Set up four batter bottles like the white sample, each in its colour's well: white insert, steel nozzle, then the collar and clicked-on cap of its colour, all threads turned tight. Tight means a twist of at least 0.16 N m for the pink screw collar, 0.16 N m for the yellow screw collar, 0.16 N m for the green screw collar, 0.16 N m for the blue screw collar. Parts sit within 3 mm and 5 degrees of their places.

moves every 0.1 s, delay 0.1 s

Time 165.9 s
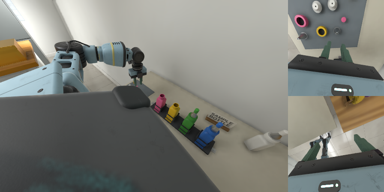C547 R600581188500600500552500415110e581541114 L485615392500600500590500544032e419546355 E558547

L465515535501494500500
L471513530501494501500
L478509522500496501500
L488505512500498500500
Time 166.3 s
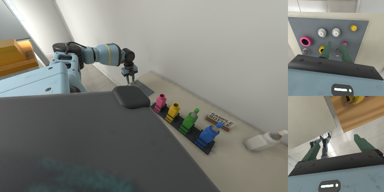C547 R600581188500600500552500415110e582541114 L471622407500600500585500553032e418547354 E558547

hold
L500500500
hold
L500502500
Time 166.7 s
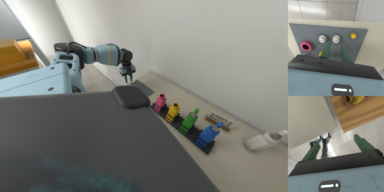C547 R600581188500600500552500415110e581541114 L467623410500600500584500554032e418547355 E558547

L500513500
L501525500
L501527500
L500523500
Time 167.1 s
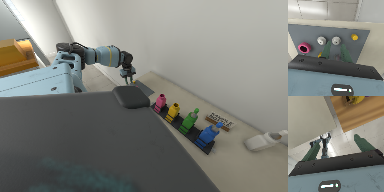C547 R600581188500600500552500415110e582541115 L468629410500600500584500554032e420548355 E558547

L500513500
hold
L500500500
hold
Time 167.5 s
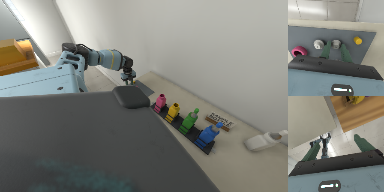C547 R600581188500600500552500415110e581541115 L468635410500600500584500554032e422549356 E558547

L500500500500500500482
hold
hold
hold
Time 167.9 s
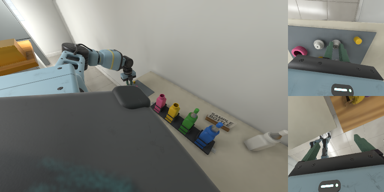C547 R600581188500600500552500415110e581541114 L468635410500600500584500554019e422549356 E558547

L501497499
L504484496500499500493
L509472491500498500504
L519470481500496500500
L529473472500493500500
